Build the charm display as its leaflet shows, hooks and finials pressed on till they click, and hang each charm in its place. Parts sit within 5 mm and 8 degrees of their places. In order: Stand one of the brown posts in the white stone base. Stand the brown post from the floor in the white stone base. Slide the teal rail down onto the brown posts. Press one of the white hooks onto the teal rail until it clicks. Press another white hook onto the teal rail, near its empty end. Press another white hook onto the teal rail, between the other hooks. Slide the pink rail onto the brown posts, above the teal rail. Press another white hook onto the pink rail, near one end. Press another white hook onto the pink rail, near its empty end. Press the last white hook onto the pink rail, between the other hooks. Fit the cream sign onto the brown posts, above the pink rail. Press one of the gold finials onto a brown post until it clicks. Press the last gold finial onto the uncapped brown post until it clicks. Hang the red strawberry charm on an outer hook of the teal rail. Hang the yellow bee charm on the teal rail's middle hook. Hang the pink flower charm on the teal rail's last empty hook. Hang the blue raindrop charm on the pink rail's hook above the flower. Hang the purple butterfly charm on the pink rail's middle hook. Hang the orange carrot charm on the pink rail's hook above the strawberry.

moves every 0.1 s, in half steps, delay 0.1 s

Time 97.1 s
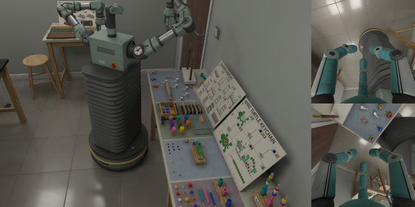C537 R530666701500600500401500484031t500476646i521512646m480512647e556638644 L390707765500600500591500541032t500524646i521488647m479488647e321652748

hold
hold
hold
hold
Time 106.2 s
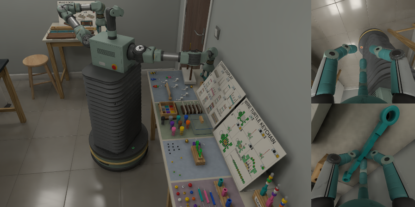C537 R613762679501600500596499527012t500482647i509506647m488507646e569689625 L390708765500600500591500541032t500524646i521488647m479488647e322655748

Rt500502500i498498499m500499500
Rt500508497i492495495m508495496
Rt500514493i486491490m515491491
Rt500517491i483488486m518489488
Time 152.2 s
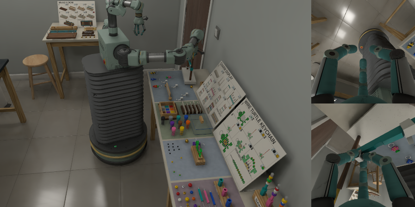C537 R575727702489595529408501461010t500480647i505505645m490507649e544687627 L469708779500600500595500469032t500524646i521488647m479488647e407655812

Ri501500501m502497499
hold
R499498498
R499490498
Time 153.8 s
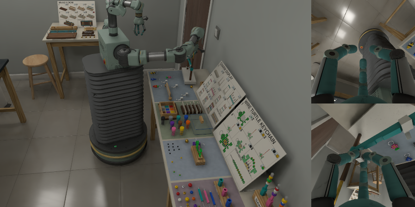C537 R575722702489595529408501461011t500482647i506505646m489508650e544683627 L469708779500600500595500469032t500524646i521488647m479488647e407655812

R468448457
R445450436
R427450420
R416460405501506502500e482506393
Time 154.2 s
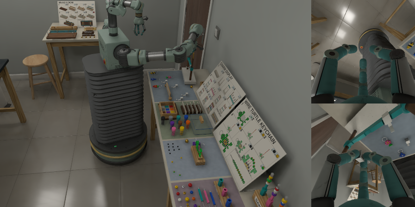C537 R568713693489595529408501461011t500482647i506505646m489508650e543680616 L469708779500600500595500469032t500524646i521488647m479488647e407655812

R416474395500514503500
R423498388500524503500
R435520384498530504500
R454544385499532506500
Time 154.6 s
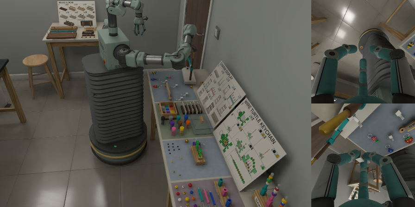C537 R556712675492595530404501472011t500482647i506505646m489508650e538683596 L469708779500600500595500469032t500524646i521488647m479488647e407655812

R472564389499532506500
R492584399500532507500
R507596410501532504500
R521604422501526504500
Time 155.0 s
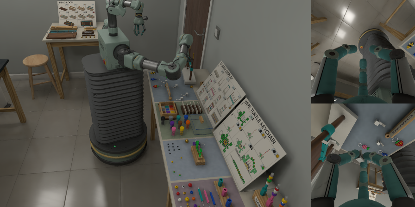C537 R553722659494595531401498488011t500482647i506505646m489508650e532690582 L469708779500600500595500469032t500524646i521488647m479488647e407655812

R532608429500520503500
R539610438500512503500
R543612448
R538600461
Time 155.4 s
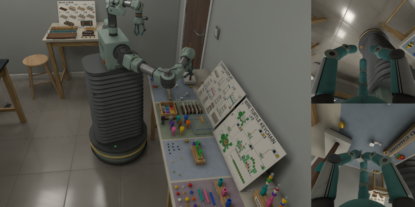C537 R559741648496595532400496500011t500482647i506505646m489508650e525698571 L469708779500600500595500469032t500524646i521488647m479488647e407655812

R530584473
R516552485
hold
hold
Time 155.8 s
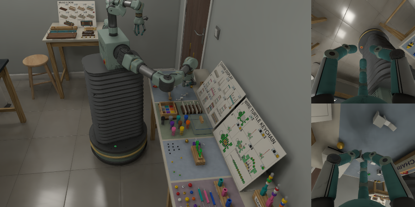C537 R564754643496595532400496500011t500482647i506505646m489508650e522704569 L469708779500600500595500469032t500524646i521488647m479488647e407655812

R497498500
hold
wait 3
R498496501
hold
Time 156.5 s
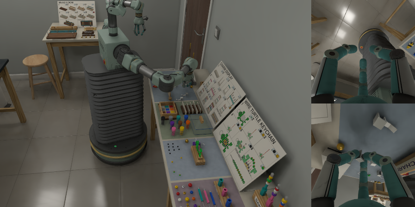C537 R564755643496595532400496500011t500482647i506505646m489508650e522704569 L469708779500600500595500469032t500524646i521488647m479488647e407655812

hold
R497510500
R497524500
R497532500501500502500
R499530498
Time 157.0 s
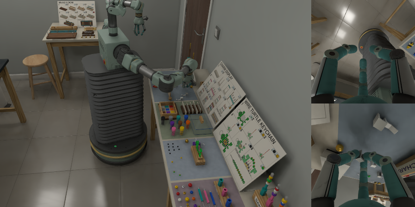C537 R564758643496595532400496500011t500482647i506505646m489508650e522705569 L469708779500600500595500469032t500524646i521488647m479488647e407655812

R499522498
R497516500
hold
hold
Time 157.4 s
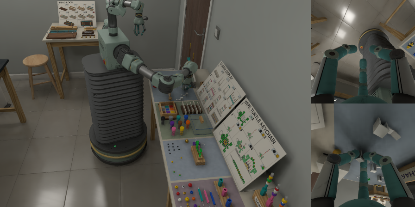C537 R564761643495594532400495500011t500482647i506505646m489508650e522707569 L469708779500600500595500469032t500524646i521488647m479488647e407655812

hold
hold
Rt500498500i503499500m498501500
hold
Rt500498500i502500500
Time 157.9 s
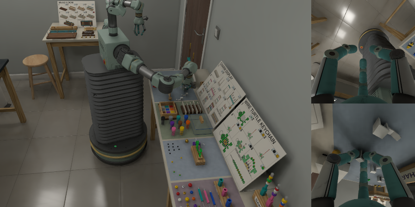C537 R564762643495594532400495500014t500480647i508504646m487509650e522707569 L469708779500600500595500469032t500524646i521488647m479488647e407655812

Rt500498500i502501500m498501500
Rt500498500
Rt500498500m498500500
Rt500498500i502501500m498500500
Rt500498500m498500500
Rt500498500m498500500
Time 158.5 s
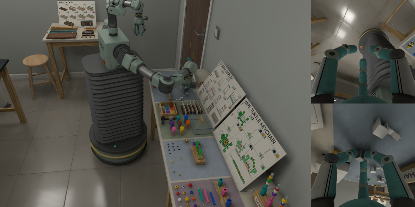C537 R564762643495594532400495500019t500477647i510506646m485510650e522707569 L469708779500600500595500469032t500524646i521488647m479488647e407655812

Rt500498500i502501500m498500500
hold
Rt500498500m498501500
Ri502501500
Rt500498500
R499488498m498501500
R499472498t500498500i502501500
R499460498498504501500t500498499
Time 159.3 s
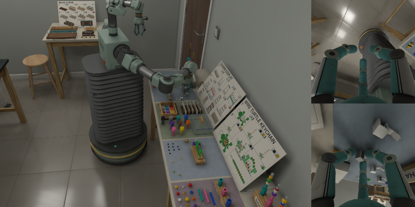C537 R564761643495594532400495500027t500473647i514508646m481511650e522706569 L469708779500600500595500469032t500524646i521488647m479488647e407655812

R496462498496512501500m498501500
R493470500493522500500t500498499i502501500
R492476503490530500500t500497500i502501500
R492480509490536500500t500496500i502501500m498501500
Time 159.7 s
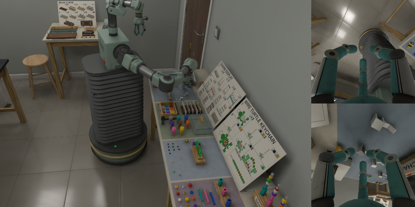C537 R563755643498595530400495508032t500470646i515509646m479512650e522704569 L469708779500600500595500469032t500524646i521488647m479488647e407655812

R491480512489538498500t500496500i502502500
R491482514489538498500t500496500
R491484514490538497500t500496500m498501499
R491490514492536499500t500497500
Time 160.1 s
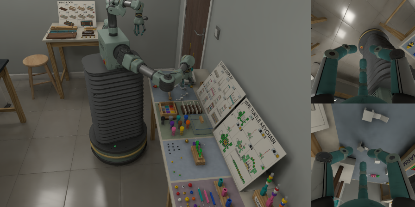C537 R563753644504597525404497527037t500466646i517510646m477513650e523704570 L469708779500600500595500469032t500524646i521488647m479488647e407655812

R492494513493532498500t500498500
R494498509496522498500
Rm498501499
R498500501499504498500
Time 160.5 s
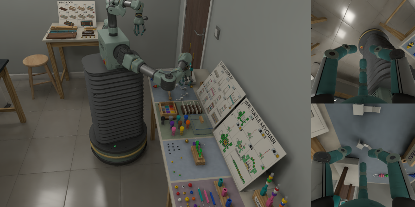C537 R562752646509598519411499545041t500463647i518511646m476514649e525704573 L469708779500600500595500469032t500524646i521488647m479488647e407655812

hold
R497498500m498501499
Rm499501499
Rt500502500i499499500m503499500
Rm502499500
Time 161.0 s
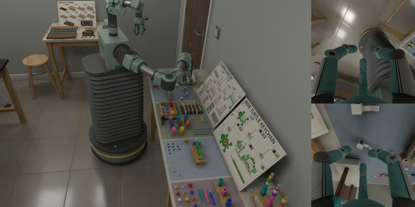C537 R562752647510598519411500546043t500463647i518511646m474515648e525704573 L469708779500600500595500469032t500524646i521488647m479488647e407655812

hold
Ri498499500m502499500
hold
hold
Ri498499500m502499500
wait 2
Ri498499500m502499500
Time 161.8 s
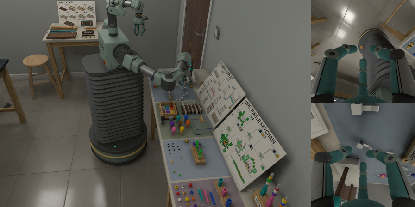C537 R562752647510598519411500546034t500464647i514508646m479512648e525704573 L469708779500600500595500469032t500524646i521488647m479488647e407655812

hold
hold
Ri498499500m502499500
hold
hold
Ri498499500m502499500
hold
hold
Ri498499500m502499500
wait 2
Ri498499500m502499500
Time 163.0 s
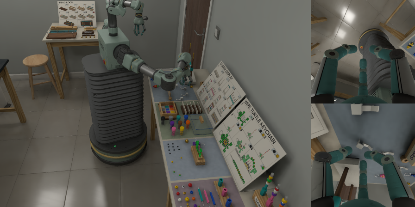C537 R562752647510598519411500546027t500464647i509506646m484510648e525704573 L469708779500600500595500469032t500524646i521488647m479488647e407655812

hold
hold
Ri499499500m502499500
hold
hold
Rm502499500
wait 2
Rm502499500
Rm502499500
Rm502498500
Rm503498499
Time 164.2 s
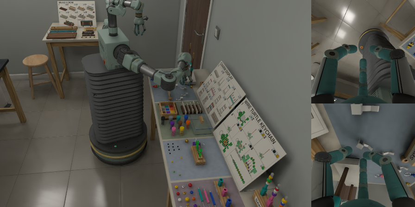C537 R562752647510598519411500546021t500464647i507504647m489506648e525704573 L469708779500600500595500469032t500524646i521488647m479488647e407655812

Rm503498499
Rm503498499
Rm502499499
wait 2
R497514500
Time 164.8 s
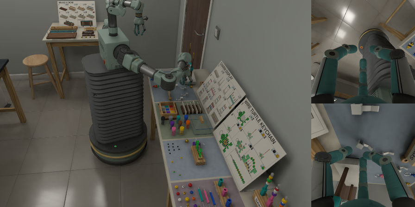C537 R562752647510598519411500546019t500465647i507504647m493504647e525704573 L469708779500600500595500469032t500524646i521488647m479488647e407655812

R498532501498502501500
R498542501
R500540500
R499534498
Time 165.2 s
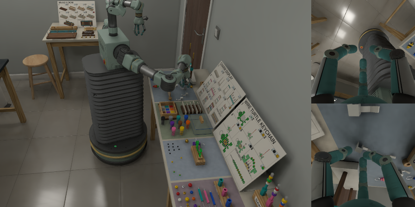C537 R562758647509598518412500547019t500465647i507504647m493504647e525706573 L469708779500600500595500469032t500524646i521488647m479488647e407655812

R498528497
R497518500
hold
hold
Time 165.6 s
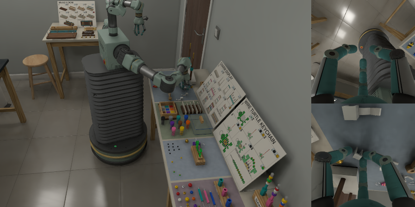C537 R562762647509598518412500547019t500465647i507504647m493504647e525708573 L469708779500600500595500469032t500524646i521488647m479488647e407655812

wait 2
Rt500501501
hold
Rt500501501
Rt500501501
Rt500502501
hold
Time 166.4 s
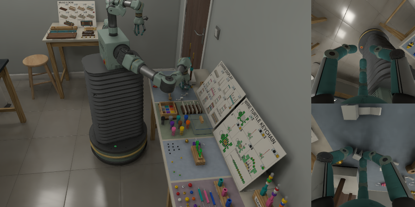C537 R562762647509598518412500547017t500467648i507504647m493504647e525708573 L469708779500600500595500469032t500524646i521488647m479488647e407655812

Rt500503500
Rt500503500
Rt500503500
Rt500503500
Rt500504500
Rt500504500
